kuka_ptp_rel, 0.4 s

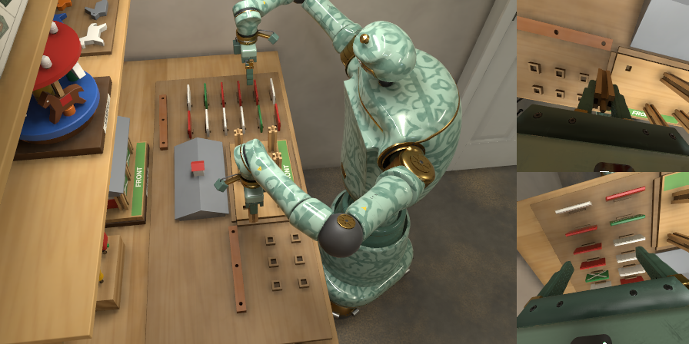R joints 130 62 -101 113 -114 121 -171, 444 -304 197, 0 0 -100, 0 100 0, 110. L joints 122 43 -104 108 138 -105 94, 481 198 141, 0 1 -100, -1 -100 -1, 25. Torso joints 260. Base. Camera 540 874 1193, -7 -60 -80, -99 11 0

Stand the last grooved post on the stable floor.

R: PTP_REL {A1 0.02, A2 -0.10, A3 0.04, A4 0.06, A5 0.01, A6 0.04, A7 0.13}
L: PTP_REL {A1 -2.44, A2 -9.97, A3 0.39, A4 -5.73, A5 -1.55, A6 3.14, A7 2.54}
L: GRIP(15.4)
